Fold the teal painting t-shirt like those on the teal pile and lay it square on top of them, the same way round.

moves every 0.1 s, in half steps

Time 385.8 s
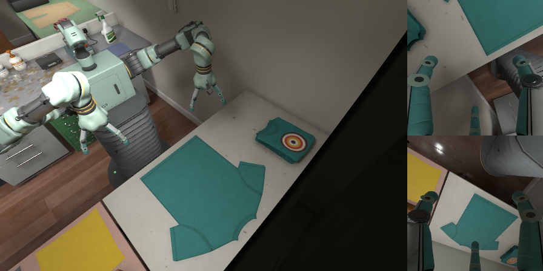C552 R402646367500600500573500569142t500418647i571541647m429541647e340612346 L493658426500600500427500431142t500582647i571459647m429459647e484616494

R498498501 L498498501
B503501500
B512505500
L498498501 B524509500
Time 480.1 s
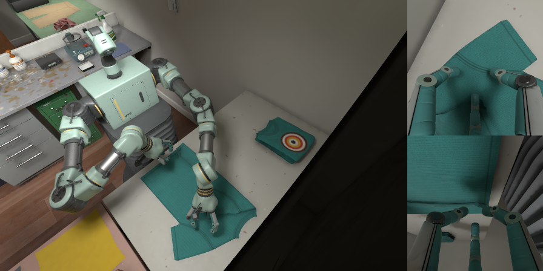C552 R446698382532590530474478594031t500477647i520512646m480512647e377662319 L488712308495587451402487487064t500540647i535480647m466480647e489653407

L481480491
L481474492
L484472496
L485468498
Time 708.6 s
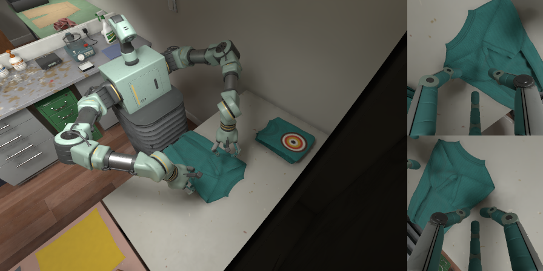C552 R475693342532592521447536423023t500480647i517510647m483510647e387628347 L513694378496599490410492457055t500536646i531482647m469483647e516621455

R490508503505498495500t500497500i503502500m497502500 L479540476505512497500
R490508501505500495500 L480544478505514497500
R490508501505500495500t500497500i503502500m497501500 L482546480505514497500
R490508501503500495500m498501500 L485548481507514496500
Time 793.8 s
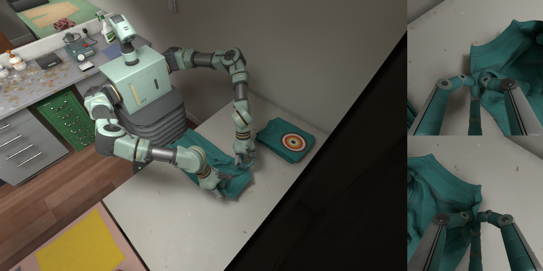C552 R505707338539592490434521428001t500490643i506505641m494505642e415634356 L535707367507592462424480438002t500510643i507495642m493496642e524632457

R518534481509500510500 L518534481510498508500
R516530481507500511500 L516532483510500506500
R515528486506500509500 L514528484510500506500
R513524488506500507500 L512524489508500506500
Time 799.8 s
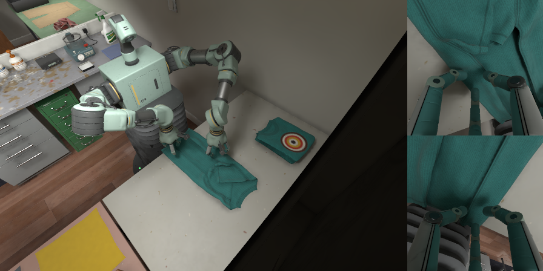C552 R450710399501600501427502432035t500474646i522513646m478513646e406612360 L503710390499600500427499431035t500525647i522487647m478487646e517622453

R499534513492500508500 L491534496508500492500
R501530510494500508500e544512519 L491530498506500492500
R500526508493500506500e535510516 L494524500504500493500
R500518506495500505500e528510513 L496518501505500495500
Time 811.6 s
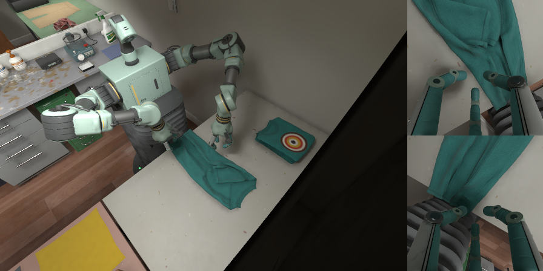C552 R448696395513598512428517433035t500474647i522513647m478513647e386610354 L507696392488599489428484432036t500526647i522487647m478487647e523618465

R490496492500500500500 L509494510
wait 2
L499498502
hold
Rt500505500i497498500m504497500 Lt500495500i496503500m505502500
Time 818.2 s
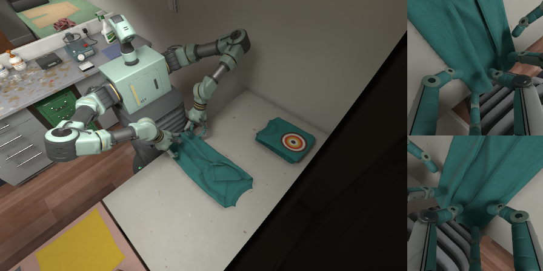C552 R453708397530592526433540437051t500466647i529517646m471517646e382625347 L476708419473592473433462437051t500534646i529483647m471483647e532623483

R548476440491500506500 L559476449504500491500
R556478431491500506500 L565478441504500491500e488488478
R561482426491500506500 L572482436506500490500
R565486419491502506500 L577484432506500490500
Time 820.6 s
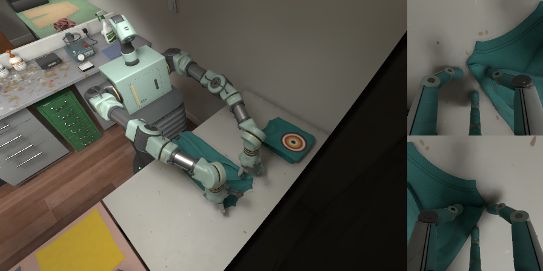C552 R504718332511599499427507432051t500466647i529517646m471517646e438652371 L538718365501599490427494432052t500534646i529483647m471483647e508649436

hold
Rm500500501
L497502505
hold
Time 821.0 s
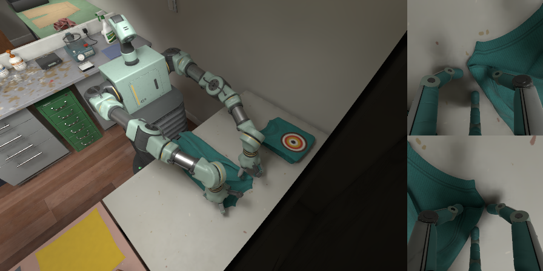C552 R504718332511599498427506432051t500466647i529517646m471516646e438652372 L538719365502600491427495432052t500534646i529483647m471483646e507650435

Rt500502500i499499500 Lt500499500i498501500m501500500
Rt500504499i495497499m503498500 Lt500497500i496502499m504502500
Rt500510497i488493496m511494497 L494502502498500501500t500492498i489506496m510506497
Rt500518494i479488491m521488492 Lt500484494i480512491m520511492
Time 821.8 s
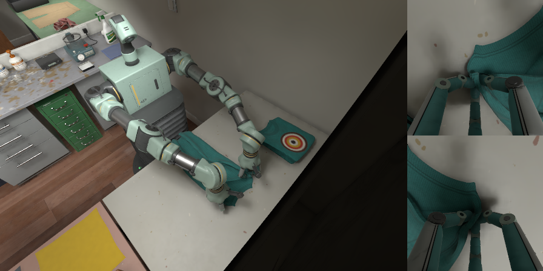C552 R505719332511599499427507432002t500486641i505504638m494504638e438653372 L538719364502599490427494432004t500515641i506496638m493496639e507650435

Rt500500502i504502504m496501504 L493496506499500502500t500504504i509496507m492496506
R494498508502498499500t500499502i505502505m495502504 L493498504t500503503m494496505
R494498508t500498501i507504505m494503504 Lt500499502i502499503m498499503
R494498510501500498500t500495502i510505505m490505505 L491500504498500501500t500511502i490506501m510506501
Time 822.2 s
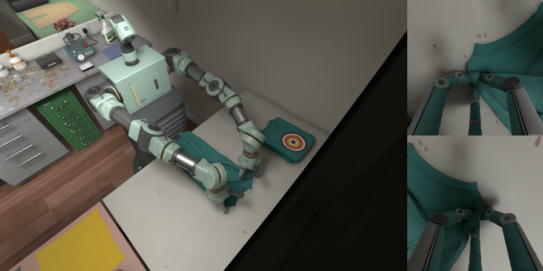C552 R505719333511599500428508432011t500485643i511507643m489507643e440655373 L538719364500599489427493432015t500516645i513493644m487492645e507650434

R494498508501500498500t500495503i507504504m493503504 L493500504498500501500t500512499i471517491m530517490
R494498508t500494503m495503503 L493500504497500503500t500510499i477513493m523513492
R494500508501500498500t500498502 Lt500500501i495502498m505502498
R494502510501500498500t500503499i496498498m502499499 L493498504t500492502i509491500m492492500
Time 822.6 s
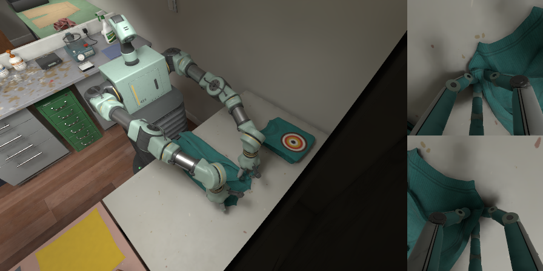C552 R506719333513599500428509432021t500481646i517510646m485509645e439654373 L537719364499599488427491432010t500526645i506502646m494502646e508651435

R494502508503500497500t500511496i487492493m510493495 L493498506499500502500t500497502i509489500m492489500
R494502508503500497500t500519490i476486484m521487486 L493500504497500503500t500497501
R496502507503500497500t500526484i470483475m529483476 Lt500495500i503496501m497496501
R494498508503500495500t500523485i475485478m525484478 L495500505497500503500
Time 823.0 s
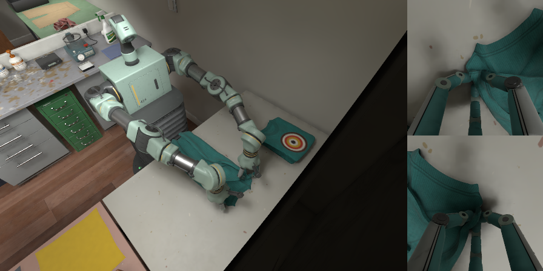C552 R506720333514599502428512432001t500489643i505505641m496505640e438654371 L536719363497599486427489432016t500520647i513493646m489493646e508650436

R493500506503500495500i477485480m522485481 L495502505497502503500t500495500i497501500m501500501
R493498506503500495500 L495502505495502503500t500495500m501501501
R495500505505498495500t500523485m522484480 L495502505495502503500t500495500i496502500m502502501
R496500507507498494500i476484479 L495502505493500506500t500495500m502502501
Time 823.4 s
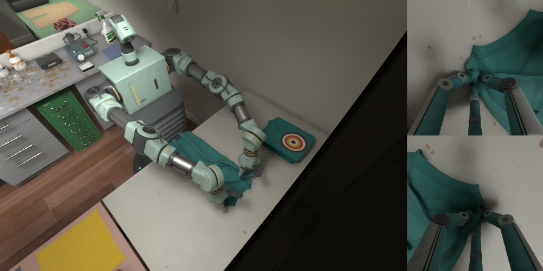C552 R506720334517598505429516432001t500489643i506505641m495505640e436653369 L536719363495599484427485433009t500515647i510494647m491494646e510650437

R496500507506498492500 L497504503494500508500t500494500i497502500m502502501
R496498507504500493500m523484480 L497504503t500494500i495503500m503503501
Lt500493499m504503500
R495500505 L495506503t500498499i495503500m504503500
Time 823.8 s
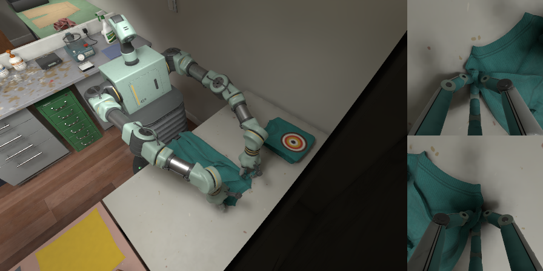C552 R506720334521598507429520432001t500489643i506505641m495505641e434653367 L536719363492598481428481433005t500512648i508495648m493495647e511650438

Ri476484478m523484479 Li493504498m501502499
Li493505498
L493508504t500494498i495503497m504503498
Lt500484492i484509489m516509490
Lt500474485i473516476m528516478
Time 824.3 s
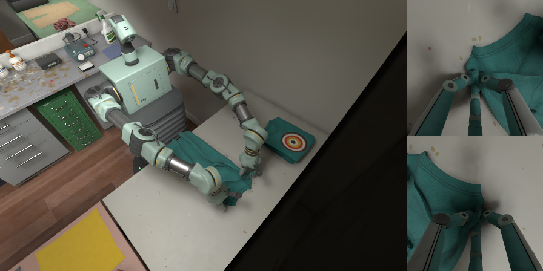C552 R506720334521598507429520432001t500489643i506505641m495505641e434653367 L536719363492598481428482434002t500512648i506496648m493496647e511650438

L493506504t500466476i463522462m537521463
hold
Lm536521464
Li466523464
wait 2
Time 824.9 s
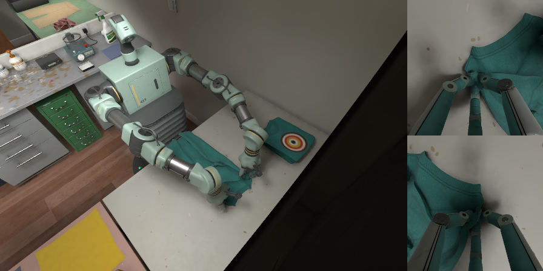C552 R506720334521598507429520432001t500489643i506505641m495505641e434653367 L536719363492598481428481434000t500511647i504495646m494496647e511651438

R493492506498500499500 L494498508498500499500
R490482509495500495500 L488488511495500495500
R485472514492500492500 L486476516492500492500
R482462519489500490500 L482464519489500490500
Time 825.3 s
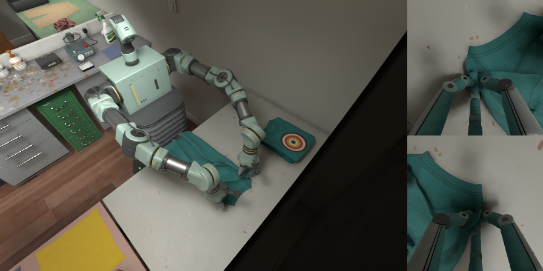C552 R505718335523597504430520431001t500489643i506505641m495505641e429648363 L535717364495597478427481434000t500511647i504495647m494496647e515646442

R479456522489500488500 L480456520487500489500
R479454522486500487500 L480454520486500487500e531458548
R479454522486500487500 L480454520486502487500
R479454524486500487500e453460479 L478452520486502485500
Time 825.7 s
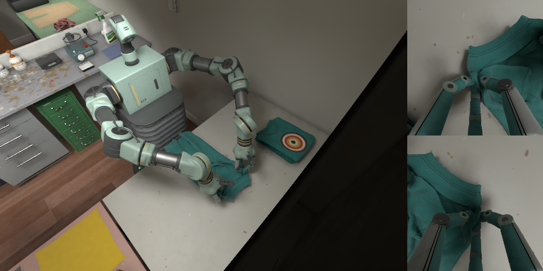C552 R502710338530595497431519430001t500489643i506505641m495505641e418638357 L532710367502596471425482436000t500511647i504495647m494496647e521637451

R478452525486500485500 L477450523484500486500
R476450527486500485500 L475448523484500486500
R474448527485500483500 L474448526482500486500
R473450530486498485500 L472450528484502488500
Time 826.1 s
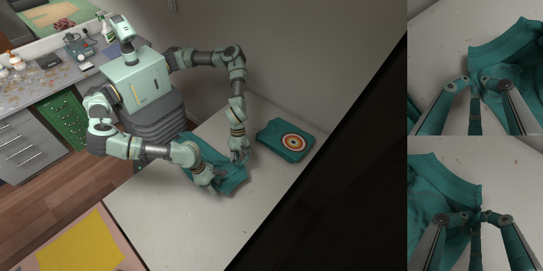C552 R499702342539591488433519428001t500489643i506505641m495505641e409629354 L528702370510592461424482438000t500511647i503495647m494496647e524628460

R471452530485498483500 L471452530482502488500
R469454531486498485500 L469454531484502488500
R467456533488498485500 L467456531482502488500
R466458536488498485500 L465458532485502490500
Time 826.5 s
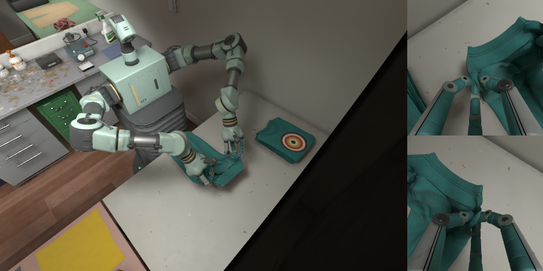C552 R494694347548586482436520426001t500489643i506505641m495505641e400621353 L523694375516586452422482441000t500511647i503495647m494497647e525620468

R464460536490498484500 L464460534483502492500
R462462537490498484500 L464462536485502491500
R462464537490498486500 L464464536485502491500
R463466539491498488500 L464466536485502491500
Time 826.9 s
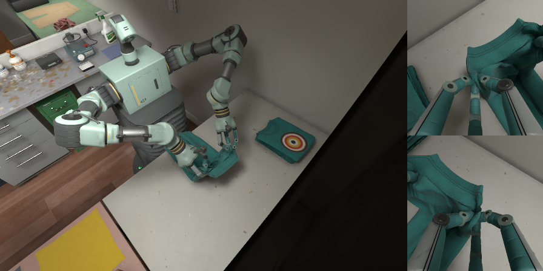C552 R488688353555580477438520424001t500489643i505505641m495505641e392616353 L517688380520581444420481443000t500511647i503495646m494497647e526614475

R464468536491498488500 L464468536485502491500
R464468536493498487500 L464470536485504491500
R464470536493498487500 L464470536488504493500e499482527
R466472536493498487500 L466472536488504493500e498482525
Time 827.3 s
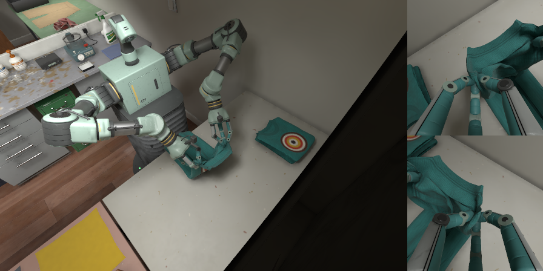C552 R482683359561574474441521422001t500489643i505505641m495505641e385613352 L512683386522575437418480446000t500511647i503495646m494497647e526611481

R468474535491496490500 L466472536490502492500
R467476533491496490500 L467474533490502492500
R469476531494498491500e478490504 L469476531490502494500
R471476530494498491500e480490503 L470478529490502494500
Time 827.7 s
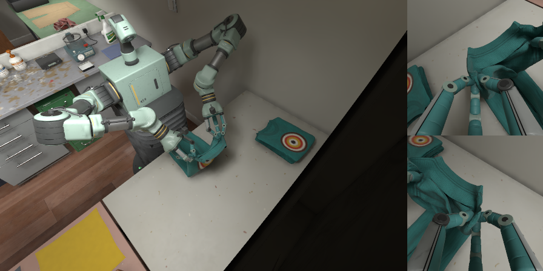C552 R477679364566569472444521420001t500489643i505505641m495505641e380612352 L506678391525570433417480449000t500511647i503495646m494497647e526608485

R474478527494498491500e483490505 L474478527490502494500
R476480527494498491500 L476480527493502496500
R478482525496498493500 L479482524493502496500
R481484522497498495500 L481484522495502495500
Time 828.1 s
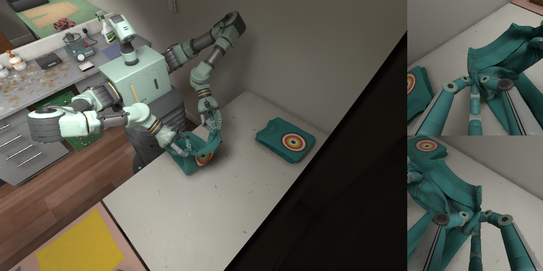C552 R473676368570565470445521419001t500489643i505505641m495505641e377610353 L503675395526566429415480451000t500511647i503495646m494497647e525607488

R486486516497500497500 L485488514
R492492508497500497500 L490492509498500499500
hold
hold
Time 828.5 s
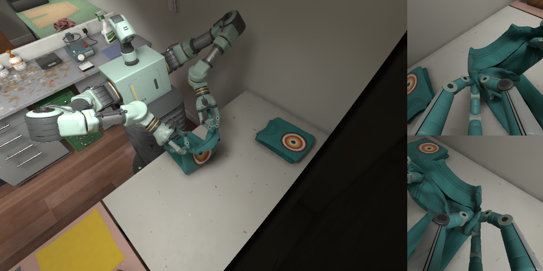C552 R472675369571564469446521419001t500489643i505505641m495505641e376610353 L501674396526564428415480451000t500511647i503495646m494497647e525606488

hold
hold
R499496502
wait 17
R500498500 L500498500
R502498499 L502498499 B498500500
R503498497 L503498497 B497500500
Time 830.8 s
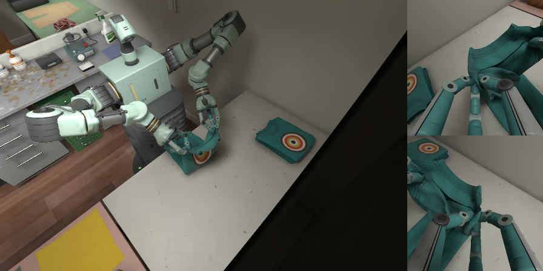C552 R472675369571564469446521419001t500489643i505505641m495505641e375610353 L501674396526564428415480451000t500511647i503495646m494497647e525606488

R503498497 L503496497 B496500500
R503496495 L505496495 B496500500
R506498492 L508496492 B494500500
R510498489 L510498489 B493500500
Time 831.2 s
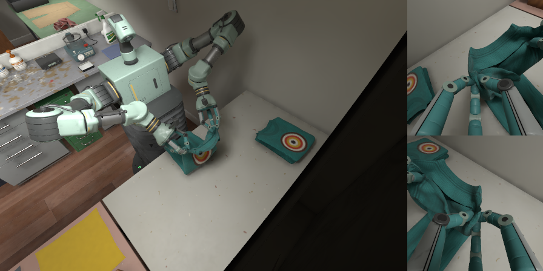C552 R472675369571564469446521419001t500489643i505505641m495505641e374610354 L501674396526564428415480451000t500511647i503495646m494497647e524607489

R512498489 L510498489 B492500501
R512496489 L510496489 B492500501
R513498488 L513496486 B490499500
R515498486 L514496484 B489499500
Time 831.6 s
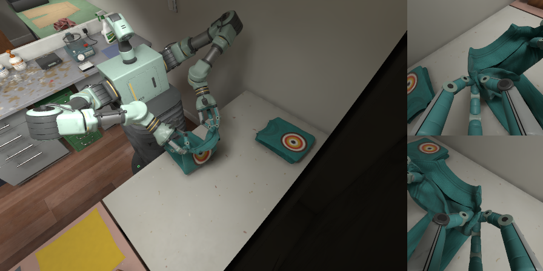C552 R472675370571564470446521418001t500489643i505505641m495505641e373611356 L501674397526564428415480451000t500511647i503495646m494497647e522607492

R514498484 L514498482 B489499500
R516496481 L516496481e502504491 B488500501
R520496480 L520498480e502504491 B487500500
R521498478 L522498480e502506491 B486500501
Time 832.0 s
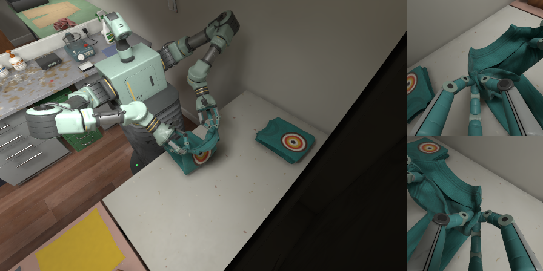C552 R472675370571564470446521419001t500489643i505505641m495505641e371612359 L501674396526565428415480451000t500511647i503495646m494497647e519608494

R520496480 L522498480e504510491 B486500500
R521498476 L523498477e503510489 B485500501
R522498475 L522498475e503510487 B485499500
R524496475 L522496475e503510487 B484499501
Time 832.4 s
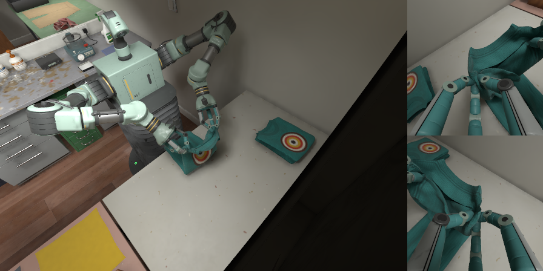C552 R472675370571564470446521418001t500489643i505505641m495505641e369613363 L501674397527564428415480451000t500511647i503495646m494497647e515609497

R524496473 L524498473e502510485 B484499500
R524496473 L526496473e500508485 B483500501
R524496473 L526496473 B482500501
R526498473 L526498473 B482500501
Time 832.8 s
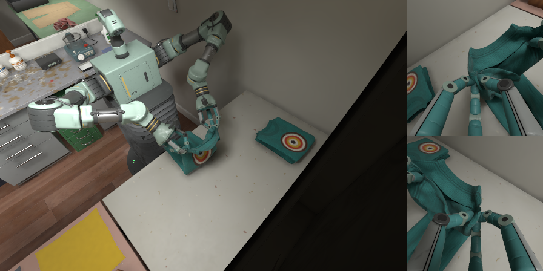C552 R472675370571564470446521418001t500489643i505505641m495505641e367614368 L501674397527565428415480450000t500511647i503495646m494497647e510610500

R526496473e523502502 L526496473 B482499500
R528498472 L527496470498502499500 B482499500
R527498468 L529498468 B481499501
R527498470 L527498470 B481500501
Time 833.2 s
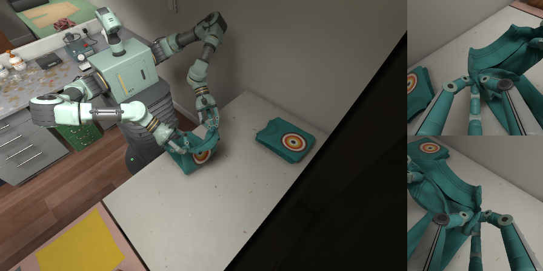C552 R472675370571564470446521418001t500489643i505505641m495505641e365614373 L501674397526564428415480451000t500511647i503495646m494497647e505612502

R528496472 L528496472500500500500 B481500501
R528496472 L528496472 B481500500
R527498470500502500500 L529496470 B481499500
R527498468 L527498470 B481499500
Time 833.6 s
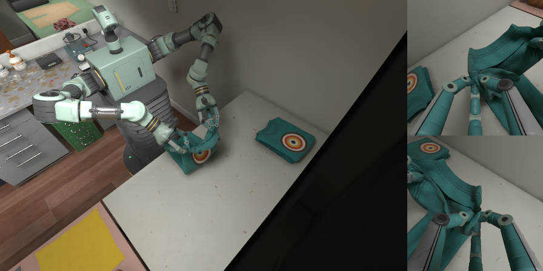C552 R472675370571564470446521418001t500489643i505505641m495505641e363615379 L501674397526564428415480451000t500511647i503495646m494497647e500613505

R527498470 L527496470 B482499501
R527496470 L525496471e493508473 B482500501
R528496472 L527496470 B482500501
R526496473 L528498472 B482500501
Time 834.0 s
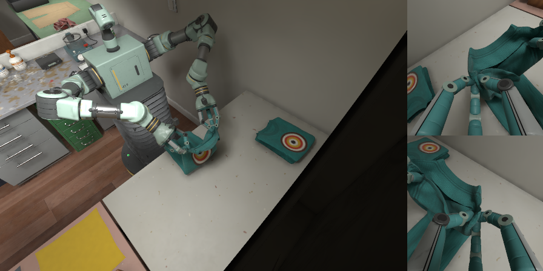C552 R472675370571564470446521419001t500489643i505505641m495505641e362617385 L501674397527564428415480451000t500511647i503495646m494497647e494614507

R524496475 L526498474 B482499501
R524496473 L526498473 B483499500
R524498475 L524496473 B483499500
R524498475e531510506 L522496474 B484500500
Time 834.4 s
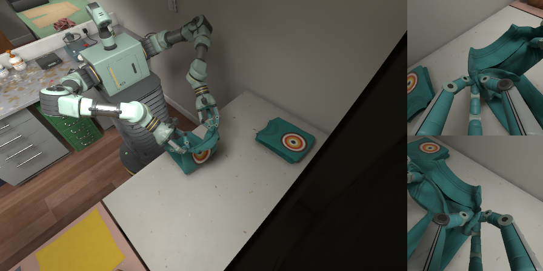C552 R472675370571564470446521418001t500489643i505505641m495505641e361618390 L501674397527564428415480451000t500511647i503495646m494497647e488617508

R522498475 L522498475 B484500501
R521496478 L523496477 B485500501
R522496480 L522496480 B486500501
R520498480 L519498478 B487500500
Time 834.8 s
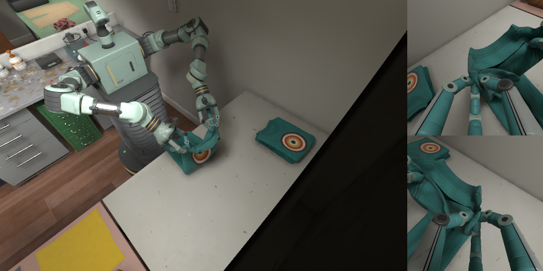C552 R472675371571564470446521418001t500489643i505505641m495505641e362620395 L501674398527564428415480450000t500511647i503495646m494497647e483619509

R517498479 L518498481 B487499500
R516498481 L518498481 B488499500
R514496484 L514496484 B489500501
R513496486 L512496484 B490500500
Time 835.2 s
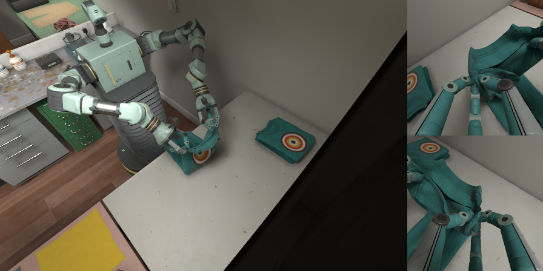C552 R472675370571564470446521418001t500489643i505505641m495505641e361622399 L501674397527564428415480450000t500511647i503495646m494497647e479621509

R515498486 L515498488 B490500500
R512498489 L512498489 B491500500
R510498489 L510498489 B492500501
R508496492 L508498492 B494499500
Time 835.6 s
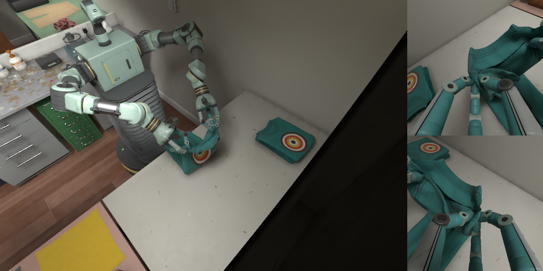C552 R472675371571564470447521418001t500489643i505505641m495505641e361624402 L501674397527564428415480450000t500511647i503495646m494497647e476624509

R508498492 L508498492500502500500 B495499500
R504498493 L504496493 B495500500
R503498495 L503498495 B496500501
R502496501 L502496499 B497500500
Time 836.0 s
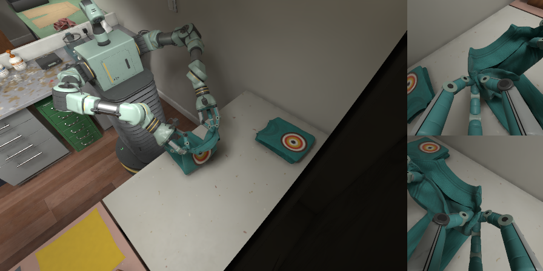C552 R472675370571564470446521418001t500489643i505505641m495505641e362626403 L501674397526564428415480451000t500511647i503495646m494497647e475625509

hold
hold
hold
hold
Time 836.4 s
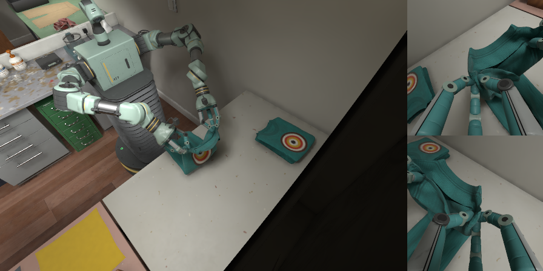C552 R472675370571564470446521418001t500489643i505505641m495505641e362626404 L501674397526564428415480451000t500511647i503495646m494497647e474626509

hold
hold
hold
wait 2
R493500506499498496500 L496500507496504501500
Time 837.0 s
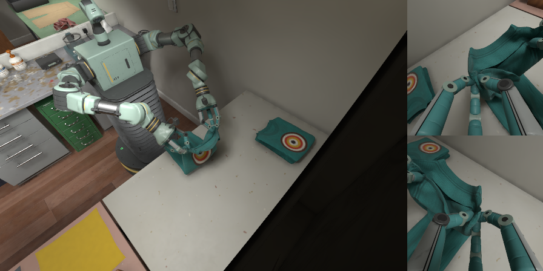C552 R472675370571564470446521418001t500489643i505505641m495505641e362626404 L501674397526564428415480451000t500511647i503495646m494497647e474626509

R490504509500494492500 L490504511492506500500
R485506512499490488500 L488506516488510501500
R483508515501488487500 L484508517487512499500
R481508515500488485500 L486508518485512500500
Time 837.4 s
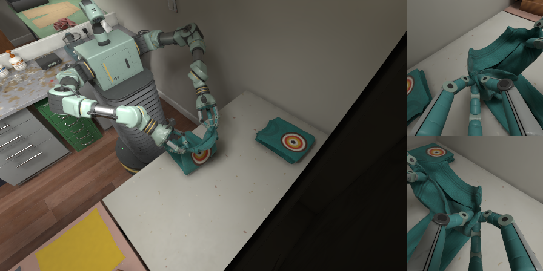C552 R470676372576559474452524415001t500489643i505505641m495505641e357627401 L499676399522560423413477457000t500511647i503495646m494497647e477627513

R479510516500486485500 L484510519485514500500
R480510518500486484500t500524484 L483510521484514502500
R478512518500484484500 L481512522484516502500
R478512520497484482500 L479512524482516501500
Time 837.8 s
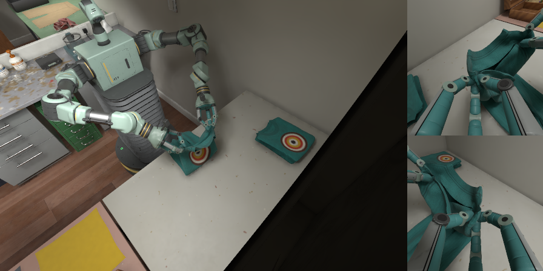C552 R468678374584551481462528412001t500489643i505505641m495505641e351631397 L497677402515552416410473467000t500511647i503495646m494497647e482631520

R476514521497482482500 L479514524481518499500
R475516523497482480500 L480516526481518499500
R475516523497480480500 L480516526481520499500
R473520524497480480500 L478520526481520499500
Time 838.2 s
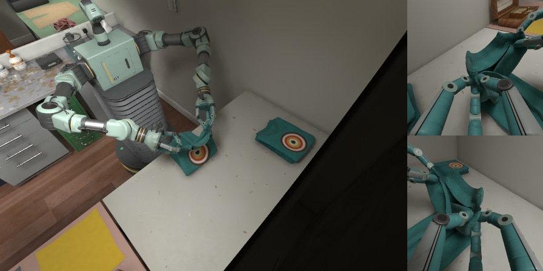C552 R464681377590541489475530408001t500489643i505505641m495505641e343639393 L494680405506543410406471480000t500511647i503495646m494497646e486638527

R474522526495480481500 L476522527479520497500
R474524526495480481500 L474524527478520495500
R472526528494480479500 L474526527478522495500
R474526527492480479500 L474526527480522495500
